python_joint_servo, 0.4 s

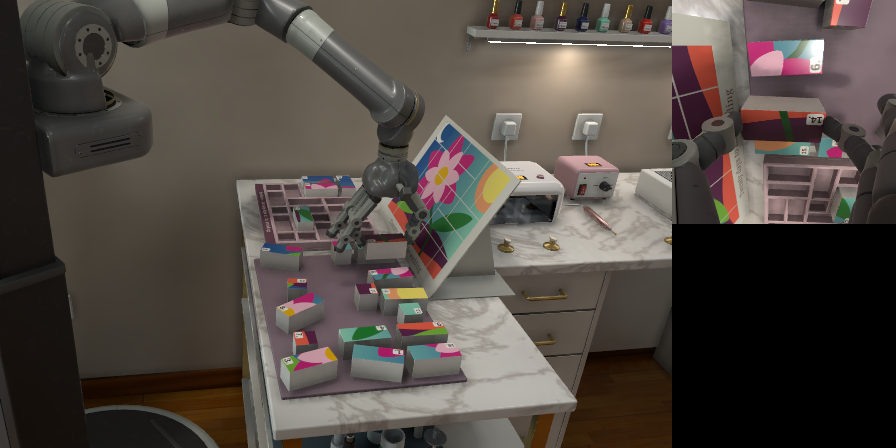R joints -11 80 -65 95 61 75 113, 549 -306 101, 1 0 -100, -82 57 -1, 81, tips 0 -54 176, 30 102 173, 0 50 178, -30 108 171. Torso joints 866. Base. Camera -403 -1050 717, 66 61 -44, 70 -71 6
arm.servo_j([-0.195, 1.395, -1.130, 1.661, 1.063, 1.315, 1.980])
arm.gripper.move(0.081)
arm.move_thumb(0.000, -0.054, 0.176)
arm.move_index(0.030, 0.102, 0.173)
arm.move_middle(0.000, 0.050, 0.178)
arm.move_ring(-0.030, 0.108, 0.171)
torso.move(0.866)
base.move(0.000, 0.000, 0.000)

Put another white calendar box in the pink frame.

arm.servo_j([-0.230, 1.319, -1.093, 1.715, 1.018, 1.262, 1.646])
arm.gripper.move(0.065)
arm.move_thumb(0.000, -0.046, 0.175)
arm.move_index(0.030, 0.094, 0.176)
arm.move_middle(0.000, 0.038, 0.177)
arm.move_ring(-0.030, 0.104, 0.173)
torso.move(0.868)
